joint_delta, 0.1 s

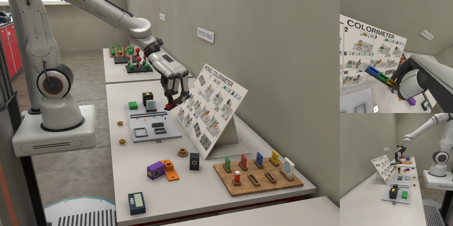R joints 3 -13 135 -55 42 61, 501 -99 195, 1 -2 -100, 72 -70 2, 10, tips 22 50 176, 34 81 178, 9 81 178, -14 60 79, -31 60 72. Torso joints 471. Base. Camera 248 -1117 592, 21 89 -40, 97 -23 -1

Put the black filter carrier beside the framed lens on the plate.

R387540466430640646490t501517495i498492497m499490496r500500500l501500500 B500500500
